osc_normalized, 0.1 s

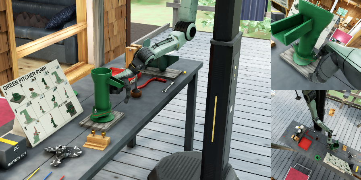R 298 471 874, -4 24 -97, 99 15 0, 47, tips 19 12 147, 17 104 148, 8 53 89, -13 48 79. Base. Camera -608 2273 1761, 38 -84 -38, -91 -41 1

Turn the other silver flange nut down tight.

[-0.010, -0.027, 0.002, 0.000, 0.000, 0.000, 0.26, 0.000, 0.000, 0.000, 0.005, -0.006, 0.000, 0.000, 0.000, 0.000, 0.000, 0.000, 0.000, 0.000, 0.000, 0.000]
